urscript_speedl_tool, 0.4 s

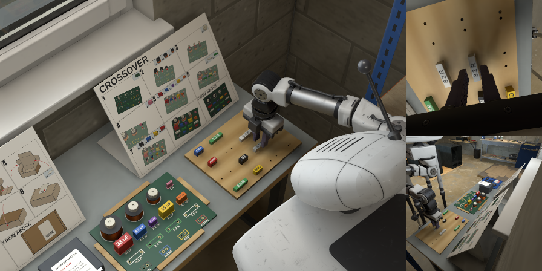R 167 1364 1097, 0 100 1, 70 1 -71, 21. Base. Camera 2180, 0 77 63, 100 0 0

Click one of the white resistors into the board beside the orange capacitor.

speedl(in_tool([-0.004, 0.000, 0.035, 0.00, 0.00, 0.00]), a=5)
rq_move(207)
set_base([0.000, 0.000, 0.000])
